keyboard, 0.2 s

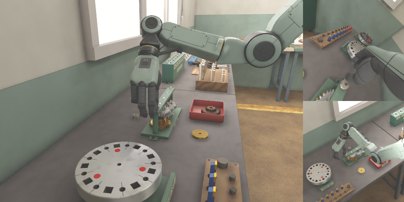R -6 271 618, 1 100 0, -22 0 -98, 31, tips 30 33 148, 31 83 150, 8 84 150, -13 48 80. Base. Camera 395, 0 37 93, 100 1 0

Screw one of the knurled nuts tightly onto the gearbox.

> a1 w18 z2 thumb -3 0 -1
